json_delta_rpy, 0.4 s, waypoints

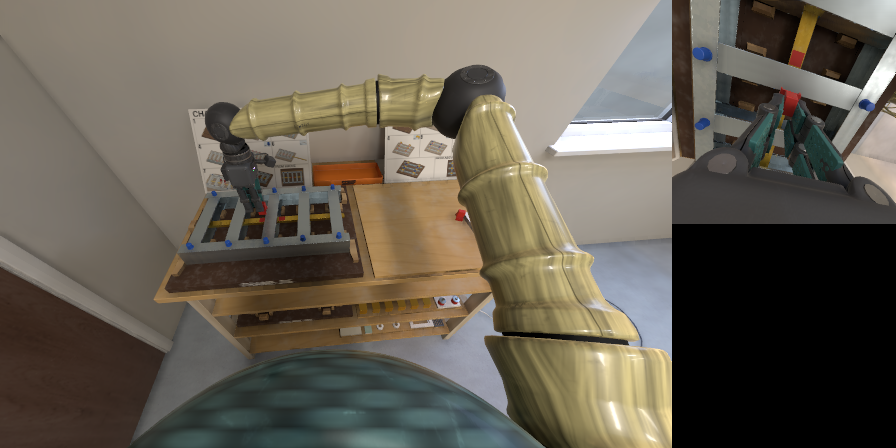R 632 241 121, -1 0 -100, -100 -9 1, 13. Base. Head 0 46. Camera 131 0 553, 70 0 -72, 0 -100 0

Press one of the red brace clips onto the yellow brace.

{"arm": {"position": {"x": -1.4, "y": 9.6, "z": -6.7}, "rotation": {"roll": 0.4, "pitch": -0.2, "yaw": 0.0}, "grip": 0.00}, "base": {"forward": 0.1, "left": 0.1, "turn_left": 0.0}}
